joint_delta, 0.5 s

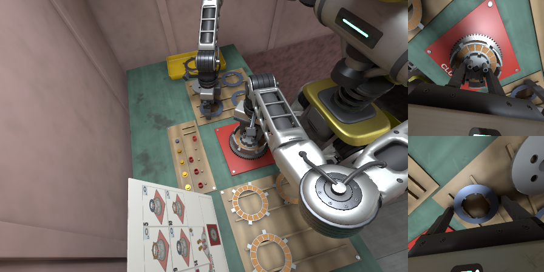R joints 96 44 -125 109 -97 59 -90, 393 -201 18, 0 0 -100, -40 -91 0, 110. L joints 79 17 -99 114 -104 83 -36, 310 3 61, 0 0 -100, 70 -71 0, 46. Torso joints 467. Base. Camera 505 312 599, -7 -54 -84, -96 26 -9

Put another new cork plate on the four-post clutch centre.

R505499504507502506507470 L541534541538554531488496 B500500500
